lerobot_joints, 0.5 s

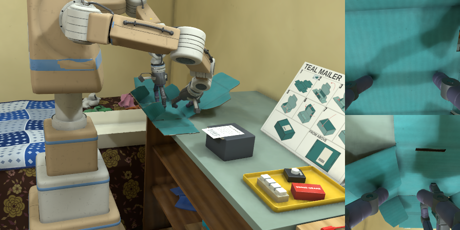R joints 84 23 -115 79 -19 22 -23, 448 -19 865, 2 75 -67, -100 2 0, 34, tips 0 -25 146, 0 25 146. L joints 99 1 -120 92 -59 1 88, 391 91 838, 11 0 -99, 4 100 0, 73, tips 0 45 146, 0 -44 145. Torso joints 500. Base. Camera -111 -1331 1336, 35 87 -34, 94 -35 5
{"right_j1.pos": 84.4, "right_j2.pos": 22.8, "right_j3.pos": -114.7, "right_j4.pos": 79.4, "right_j5.pos": -18.5, "right_j6.pos": 21.6, "right_j7.pos": -22.9, "right_grip.pos": 27, "right_thumb_x.pos": 0.0, "right_thumb_y.pos": -25.4, "right_thumb_z.pos": 145.9, "right_index_x.pos": 0.0, "right_index_y.pos": 25.4, "right_index_z.pos": 146.4, "left_j1.pos": 99.2, "left_j2.pos": 1.3, "left_j3.pos": -120.5, "left_j4.pos": 92.1, "left_j5.pos": -59.5, "left_j6.pos": 0.7, "left_j7.pos": 88.4, "left_grip.pos": 58, "left_thumb_x.pos": 0.0, "left_thumb_y.pos": 45.4, "left_thumb_z.pos": 146.0, "left_index_x.pos": 0.0, "left_index_y.pos": -44.4, "left_index_z.pos": 145.1, "t1.pos": 499.9, "forward.pos": 0.0, "left.pos": 0.0, "turn_left.pos": 0.0}

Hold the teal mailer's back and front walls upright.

{"right_j1.pos": 89.4, "right_j2.pos": 36.4, "right_j3.pos": -118.1, "right_j4.pos": 90.8, "right_j5.pos": -18.6, "right_j6.pos": 23.5, "right_j7.pos": -25.9, "right_grip.pos": 28, "right_thumb_x.pos": 0.0, "right_thumb_y.pos": -25.9, "right_thumb_z.pos": 145.9, "right_index_x.pos": 0.0, "right_index_y.pos": 25.4, "right_index_z.pos": 147.0, "left_j1.pos": 98.4, "left_j2.pos": 1.1, "left_j3.pos": -121.0, "left_j4.pos": 91.5, "left_j5.pos": -59.1, "left_j6.pos": 0.2, "left_j7.pos": 88.2, "left_grip.pos": 57, "left_thumb_x.pos": 0.0, "left_thumb_y.pos": 44.6, "left_thumb_z.pos": 146.4, "left_index_x.pos": 0.0, "left_index_y.pos": -44.2, "left_index_z.pos": 146.2, "t1.pos": 499.5, "forward.pos": 0.0, "left.pos": 0.0, "turn_left.pos": 0.0}
